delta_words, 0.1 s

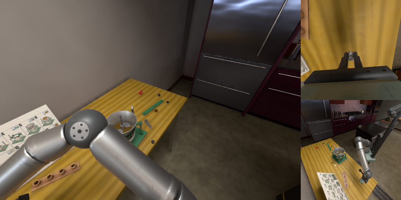R -453 637 58, 0 100 0, 78 0 -62, 17. Base. Camera 702, 0 62 78, 100 0 0

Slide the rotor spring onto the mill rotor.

R right 26 up 21 away 38 tipaway 0 close 3 B500500500
